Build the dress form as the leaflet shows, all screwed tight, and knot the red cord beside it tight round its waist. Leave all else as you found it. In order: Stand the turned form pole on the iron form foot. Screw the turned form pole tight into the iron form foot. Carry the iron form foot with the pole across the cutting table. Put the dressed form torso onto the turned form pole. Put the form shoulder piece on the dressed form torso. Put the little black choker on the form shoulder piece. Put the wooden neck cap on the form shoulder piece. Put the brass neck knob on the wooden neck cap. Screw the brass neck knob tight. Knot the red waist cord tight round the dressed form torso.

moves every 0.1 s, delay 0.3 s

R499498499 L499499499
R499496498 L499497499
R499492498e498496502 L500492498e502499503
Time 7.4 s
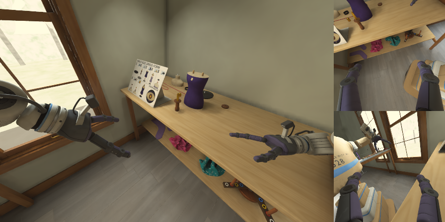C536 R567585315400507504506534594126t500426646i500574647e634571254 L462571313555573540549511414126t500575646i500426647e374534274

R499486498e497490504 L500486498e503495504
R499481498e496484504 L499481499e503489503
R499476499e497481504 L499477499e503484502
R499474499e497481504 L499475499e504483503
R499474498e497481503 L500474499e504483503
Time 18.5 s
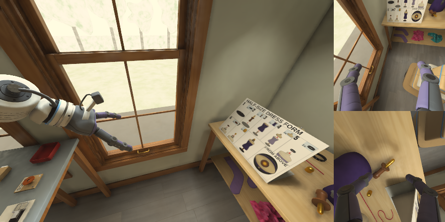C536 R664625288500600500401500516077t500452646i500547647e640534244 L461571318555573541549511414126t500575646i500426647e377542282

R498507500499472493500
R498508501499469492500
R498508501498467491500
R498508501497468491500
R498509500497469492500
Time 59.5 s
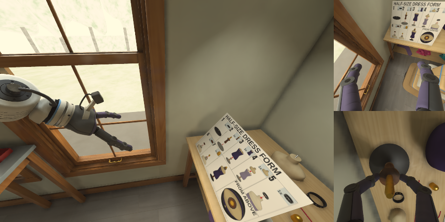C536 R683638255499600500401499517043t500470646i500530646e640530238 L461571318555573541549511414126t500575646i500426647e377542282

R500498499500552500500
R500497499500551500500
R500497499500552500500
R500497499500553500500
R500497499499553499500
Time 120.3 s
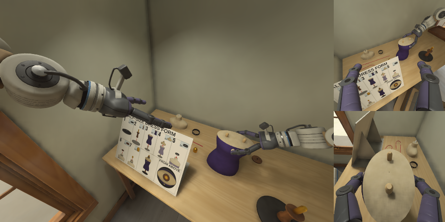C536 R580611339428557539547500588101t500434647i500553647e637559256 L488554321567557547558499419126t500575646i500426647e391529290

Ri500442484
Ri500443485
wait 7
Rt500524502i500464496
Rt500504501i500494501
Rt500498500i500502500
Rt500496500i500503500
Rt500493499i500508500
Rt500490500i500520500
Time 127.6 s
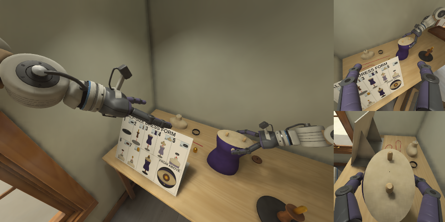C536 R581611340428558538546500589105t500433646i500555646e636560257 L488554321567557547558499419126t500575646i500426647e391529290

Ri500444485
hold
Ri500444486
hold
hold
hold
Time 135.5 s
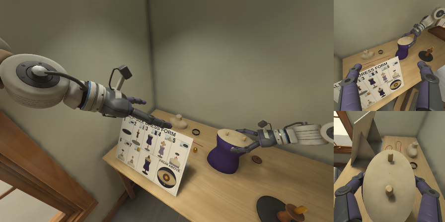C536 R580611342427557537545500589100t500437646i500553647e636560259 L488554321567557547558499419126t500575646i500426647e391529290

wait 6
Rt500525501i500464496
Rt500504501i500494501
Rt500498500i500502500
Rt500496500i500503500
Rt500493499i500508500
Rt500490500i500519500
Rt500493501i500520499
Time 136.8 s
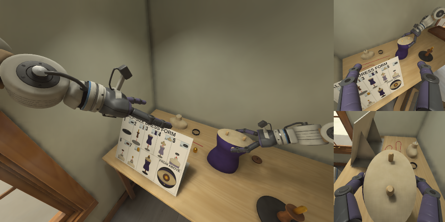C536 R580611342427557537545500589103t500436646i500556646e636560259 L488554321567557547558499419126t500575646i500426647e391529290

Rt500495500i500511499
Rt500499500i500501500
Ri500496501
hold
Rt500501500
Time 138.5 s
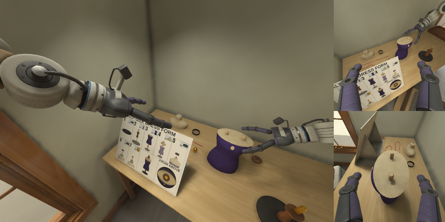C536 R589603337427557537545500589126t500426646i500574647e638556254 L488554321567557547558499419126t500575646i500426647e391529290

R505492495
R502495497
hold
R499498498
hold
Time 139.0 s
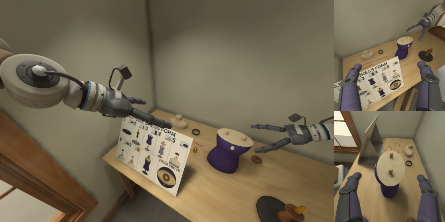C536 R596597334427557537545500589126t500426646i500574647e639552251 L488554321567557547558499419126t500575646i500426647e391529290

hold
R496501500
R493504502
R488509505500501500500
R484513507
R481515507500501500500
R480516508
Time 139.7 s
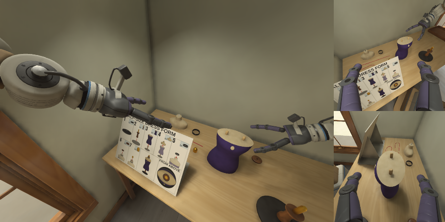C536 R595598334427557537545500589126t500426646i500574647e639553251 L488554321567557547558499419126t500575646i500426647e391529290

R482515507500501500500
R484513506
R487509505
R490507504
R493504502
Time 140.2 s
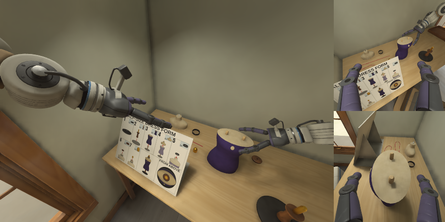C536 R585607339427557538546501589126t500426646i500574647e637558256 L488554321567557547558499419126t500575646i500426647e391529290

R495502501
hold
R499499499
hold
hold
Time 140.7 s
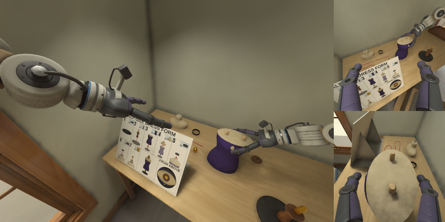C536 R581611341427557538547500588126t500426646i500574647e636560258 L488554321567557547558499419126t500575646i500426647e391529290

Rt500505500i500495500
R499498498500501500500
Rt500505500
Rt500504500i500496500
Rt500504500i500496500
Ri500496500
Rt500503500i500496500
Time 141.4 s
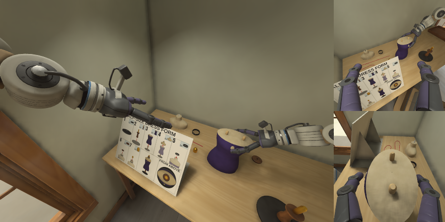C536 R581611341428557539548501588121t500431646i500569647e636560258 L488554321567557547558499419126t500575646i500426647e391529290

Ri500496500
Rt500503500i500496500
Rt500503500i500496500
Rt500503500i500496500
Rt500503500i500496500
Rt500505501i500490501
Rt500520502i500468501
Rt500534500i500449494
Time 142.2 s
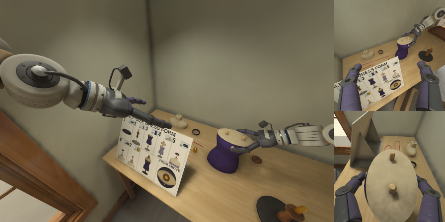C536 R581611341428557539548501588105t500438646i500560647e636560258 L488554321567557547558499419126t500575646i500426647e391529290

Rt500538498i500445491
Rt500540496i500444489
hold
hold
R498495499
R498488499
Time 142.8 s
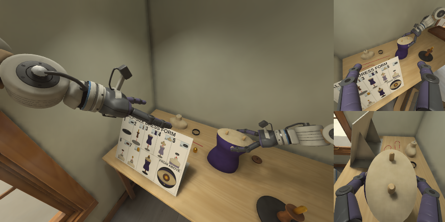C536 R581611341428557539548501588100t500441647i500557647e636560258 L488554321567557547558499419126t500575646i500426647e391529290

R498477500
R497467500501499500500
R493459502501498500500
R488453505500497500500
R483450508500497500500
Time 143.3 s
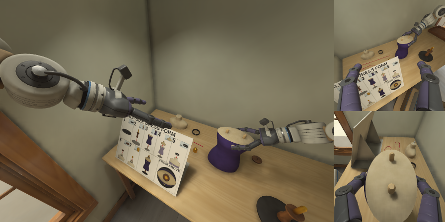C536 R580606342428557539548501588099t500441646i500557647e636559258 L488554321567558547558499419126t500575646i500426647e391529290

R479449511500496500500e487481528
R476450512500495500500
R474450512501495500500
R475454510501495500500e480473528
R477459508500496500500e482470522
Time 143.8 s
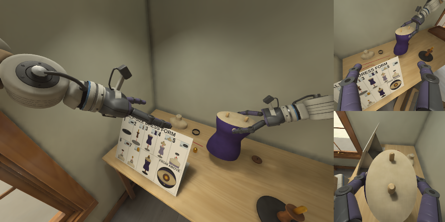C536 R574583345426557535543501590099t500441646i500557647e633552267 L488554321567557547558499419126t500575646i500426647e391529290

R484469505500497500500e485475515
R490480503e490484509
R495489501
R498495499
hold
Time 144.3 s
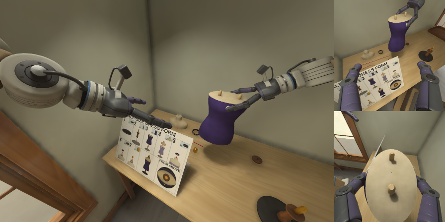C536 R562561351423557528535501594099t500441646i500557647e624538279 L488554321567557547558499419126t500575646i500426647e391528289

hold
hold
B500500495
B500499487
B500498477
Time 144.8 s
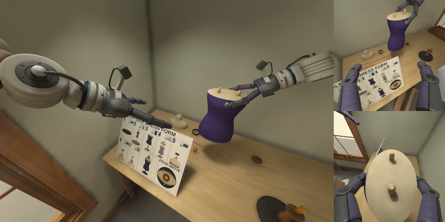C536 R561559351423557528535501594099t500441646i500557647e623536280 L488554321567557547558499419126t500575646i500426647e391529289

B500497468
R500498498 B500496459
B500495452
B499494444
B499494438
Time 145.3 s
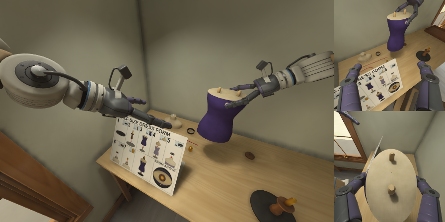C536 R561559351423557528535501594099t500441646i500557647e623536280 L488554321567557547558499419126t500575646i500426647e391529289

B499494432
B500493428
B500493425
B499492421
B499492421
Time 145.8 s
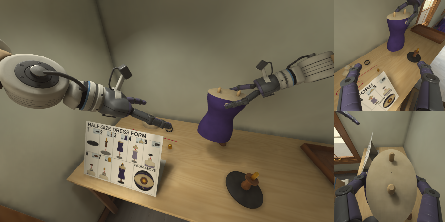C536 R561559351423557528535501594099t500441646i500557647e623536280 L488554321567557547558499419126t500575646i500426647e391529289

B499492421
B499493420
B499493422
B499493428
B500493431
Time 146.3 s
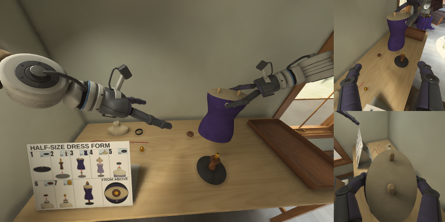C536 R561559351423557528535501594099t500441646i500557647e623536280 L488554321567558547558499419126t500575646i500426647e391528289

B500494437
B499495444
B499495450
B500496459
B500497466
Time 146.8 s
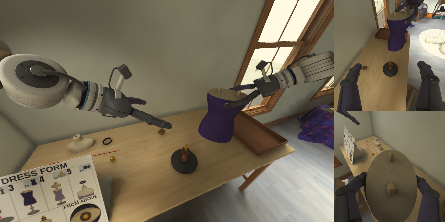C536 R561559351423557528535501594099t500441646i500557647e622536280 L488554321567558547558499419126t500575646i500426647e391529289

B500498476
B500499486
hold
hold
hold
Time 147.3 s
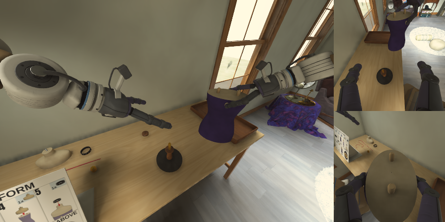C536 R561559352423557528535501594099t500441646i500557647e622536280 L488554321567558547558499419126t500575646i500426647e391529289

hold
hold
R492497498500498500500
R483497497500496500500
R470497497500493500500
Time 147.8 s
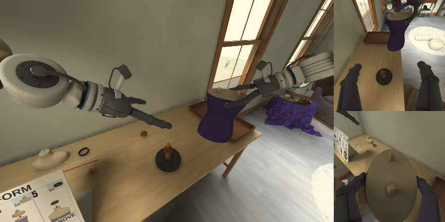C536 R561559352423557528535501594099t500441646i500557647e623536280 L488554321567557547558499419126t500575646i500426647e391529289

R460496497500491500500
R453496497501489500500
R448497497501488500500
R447498497500488500500
R448499496500489500500
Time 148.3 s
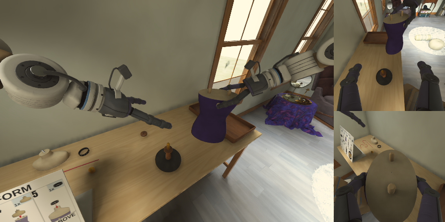C536 R549558351421557520525501597099t500441646i500557647e617535285 L488554321567557547558499419126t500575646i500426647e391529289

R448500495500489500500
R448502494501490500500
R454506494501492501500
R464511495500493501500
R476514496500495500500
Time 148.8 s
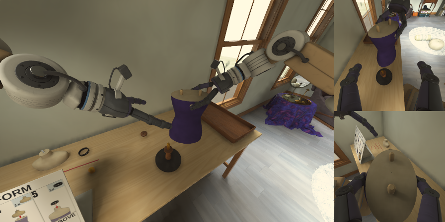C536 R521559349418558502503501600099t500441646i500557647e597531297 L488554321567557547558499419126t500575646i500426647e391528289

R487514497500498500500e490505503
R495511497
R501507497
R502502498501500500500
R501499498
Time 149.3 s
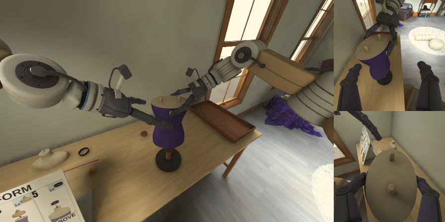C536 R503566347418557492491501600099t500441646i500557647e584533301 L489554321567557547558499419126t500575646i500426647e392528289

hold
hold
hold
hold
R501498497
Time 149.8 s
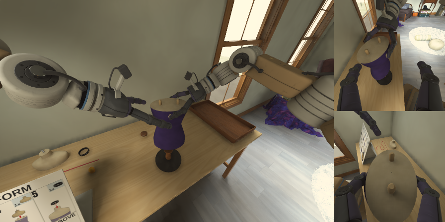C536 R503568347418557493491500600099t500441646i500557647e584534302 L488554321567557547558499419126t500575646i500426647e392528289

R502498496
R502498496
hold
hold
hold
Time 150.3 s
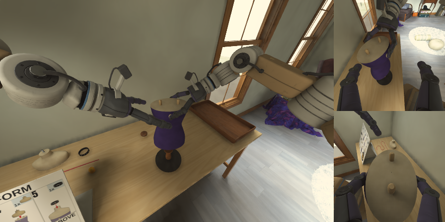C536 R503568347418557493491500600099t500441646i500557647e585534301 L488554321567557547558499419126t500575646i500426647e392528289

R500499498499500501500
hold
R499499498
R499500498
R500501498499501501500
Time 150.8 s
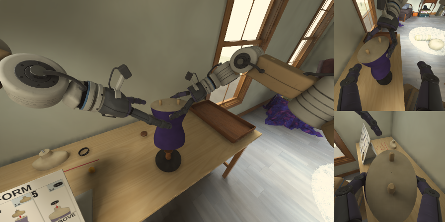C536 R503568347418557492491501600099t500441646i500557647e585535301 L488554321567557547558499419126t500575646i500426647e392528289

R500501498
R501502497
hold
hold
R500498498
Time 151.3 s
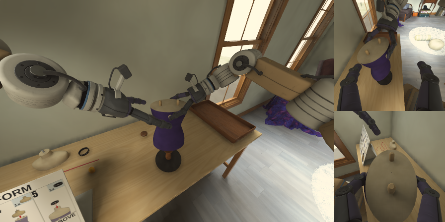C536 R503569347417556492492502600099t500441646i500557647e585536302 L488554321567557547558499419126t500575646i500426647e392528289

hold
hold
R501500498
R501503498501500499500
R501504497
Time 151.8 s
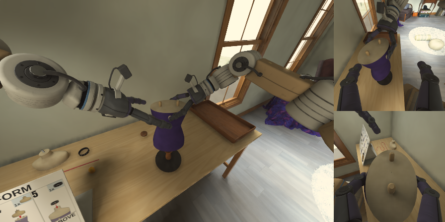C536 R503570347417556492492502600099t500441646i500557647e585537302 L488554321567557547558499419126t500575646i500426647e392528289

R500504497
R500504498
R500503498
R501503497
R501503497
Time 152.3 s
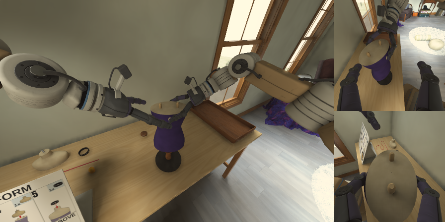C536 R503572347418557493492502600099t500441646i500557647e586538302 L488554321567557547558499419126t500575646i500426647e391528289

R501503498
R501503498
R500504498
R500504498
R501503498
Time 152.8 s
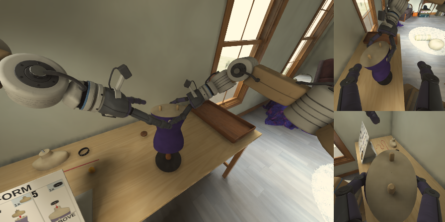C536 R503575347418557492492502600099t500441646i500557647e586540302 L488554321567557547558499419126t500575646i500426647e391528289

R501503497
R501503497
R501503498
R500504498
R500504498
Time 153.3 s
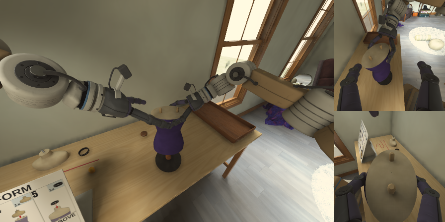C536 R503579347418557493492502600099t500441646i500557647e586542302 L488554321567557547558499419126t500575646i500426647e392528289

R501503498
R501503498
R500503497
R500503497
R501504498
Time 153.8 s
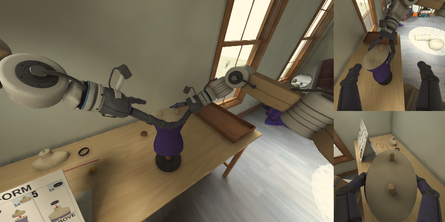C536 R503582347418557492492502600099t500441646i500557647e586544302 L488554321567557547558499419126t500575646i500426647e392528289

R501503498
R500503498
R500502498
hold
hold
